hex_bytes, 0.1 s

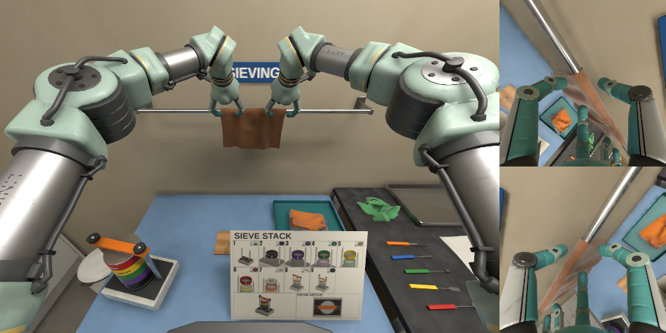R 108 219 643, 0 78 63, 0 63 -78, 54, tips 0 -35 147, 30 18 147, -30 17 147. L -75 217 644, 0 77 63, 0 -63 77, 54, tips 0 35 147, 31 -17 147, -30 -18 147. Base. Head 0 36. Camera 1552, 0 59 81, 100 0 0

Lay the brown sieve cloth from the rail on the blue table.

802800830800800800ADB8008427F37C67E07F383B7D47F380280B838800800800AD08007BD7F37C58217F383B8217F3800800800800800
